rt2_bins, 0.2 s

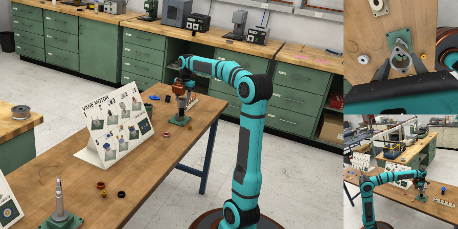R 461 -499 137, 0 1 -100, -97 26 0, 56. Camera 267 1308 924, 12 -89 -44, -98 -18 11

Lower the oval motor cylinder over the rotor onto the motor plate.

0 128 128 116 128 128 128 150
